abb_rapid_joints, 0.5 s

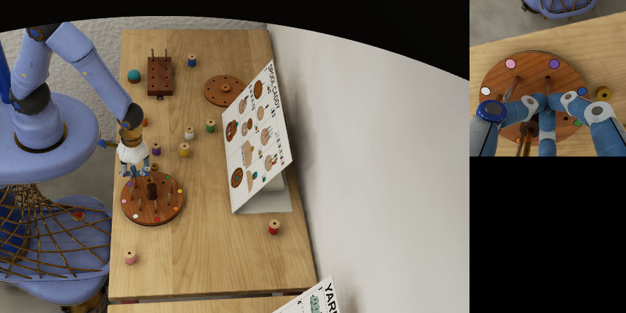R joints 34 15 11 133 -6 32 -68, 351 -136 101, -1 -1 -100, 65 76 -1, 3, tips 0 -10 146, 8 4 146, -9 4 146. Torso joints 533. Base. Camera 482 -1202 1512, 10 62 -78, 100 -6 7
MoveAbsJ [34.3,15.2,10.6,133.4,-6.3,32.2,-68.1], vmax, fine, tool0;
g_MoveTo 2.7;
Set_thumb [0.0,-9.7,145.8];
Set_index [7.6,4.3,146.2];
Set_middle [-8.5,4.4,145.9];
Set_torso [532.9];
Set_base [0.0,0.0,0.0];

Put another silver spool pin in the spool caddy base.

MoveAbsJ [33.9,18.0,10.1,133.7,-7.0,29.5,-67.5], vmax, fine, tool0;
g_MoveTo 0.0;
Set_thumb [0.0,-0.6,140.3];
Set_index [-5.5,-2.4,138.0];
Set_middle [3.7,-3.3,137.9];
Set_base [0.1,0.0,0.0];
